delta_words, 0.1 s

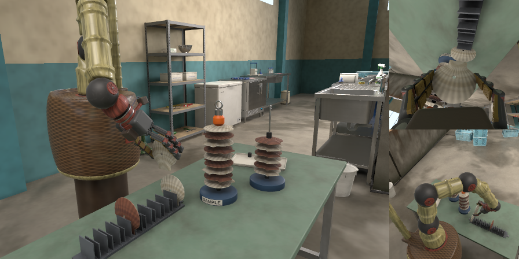R -99 286 858, 53 75 40, -79 26 56, 103. Base. Camera 490, 0 24 97, 100 2 0

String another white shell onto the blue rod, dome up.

R right 17 up 55 away 5 tipnear 5 ccw 3 tipleft 1 close 9 B500500500
